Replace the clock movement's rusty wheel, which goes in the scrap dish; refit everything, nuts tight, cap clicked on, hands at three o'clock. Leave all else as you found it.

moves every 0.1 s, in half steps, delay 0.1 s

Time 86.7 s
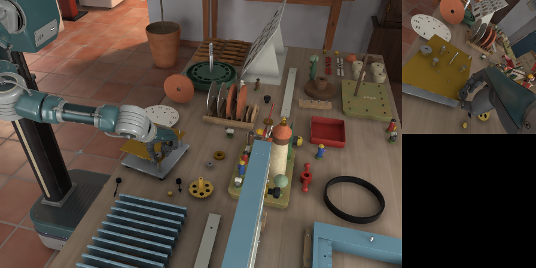C538 R472679450501600500559499581020t515528624i524563625m506563625r490540566l478539560e380617441

R443496513t499502500
R435496542
R457500550t501500500i500493499e467494483
R508502525e519498508
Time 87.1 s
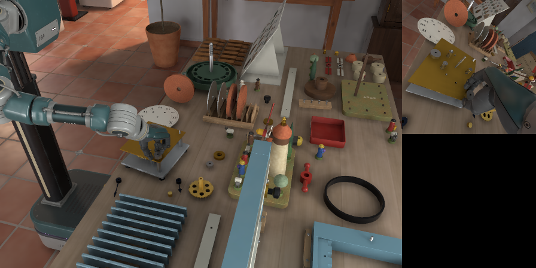C538 R462679456501600500559499581019t514530624i524564626m506565626r490540566l478539560e369616435

R553498492i500499500
R559500463
R535498454i500501500
R486500483t495505499
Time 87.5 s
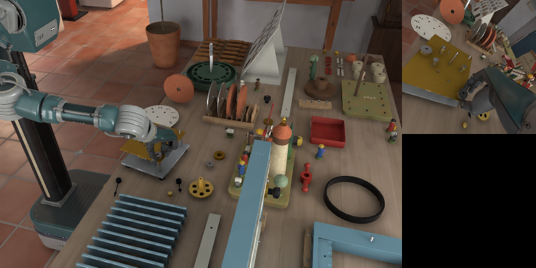C538 R472679450500600501559499581019t515530624i524563626m506563625r490540566l478539560e380617441

R443496516t499501500
R435496542
R458498548i500494499
R508502525e519498508
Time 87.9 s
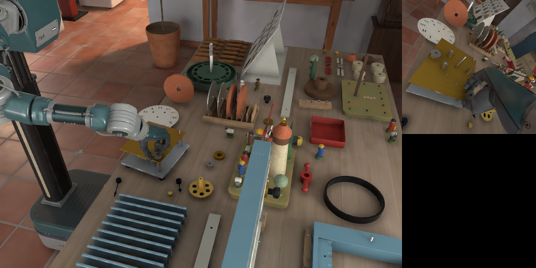C538 R462678457501600500559499581019t515530624i524564626m506564626r490540566l478539560e369616435

R553500492
R560500461
R535498454
R484498482t496506499
